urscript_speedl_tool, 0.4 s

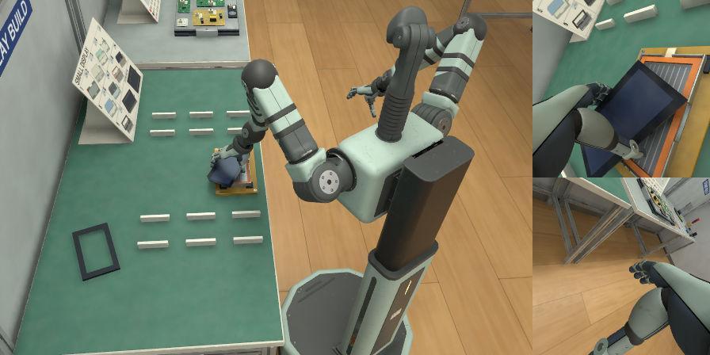R 397 1120 1455, 1 100 -1, -58 1 82, 81, tips 13 -28 93, 18 106 93, 3 107 94, -10 107 91. L -59 1150 1156, 15 99 -4, 93 -15 -33, 81, tips 8 -8 106, 19 -107 92, 3 -107 94, -10 -108 91. Base. Camera 2004, 3 72 69, 100 -4 0

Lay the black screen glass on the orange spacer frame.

speedl(in_tool([-0.001, 0.000, 0.000, 0.00, 0.00, 0.00]), a=5) # right
rq_move(0) # right
set_thumb([0.000, 0.000, 0.000]) # right
set_index([0.000, 0.000, 0.000]) # right
set_middle([0.000, 0.000, 0.000]) # right
set_ring([0.000, 0.000, 0.000]) # right
speedl(in_tool([0.066, 0.006, 0.004, 0.00, 0.10, -0.69]), a=5) # left
rq_move(27) # left
set_thumb([0.000, 0.000, 0.000]) # left
set_index([0.000, 0.000, 0.000]) # left
set_middle([0.000, 0.000, 0.000]) # left
set_ring([0.000, 0.000, 0.000]) # left
set_base([0.000, 0.000, 0.000])
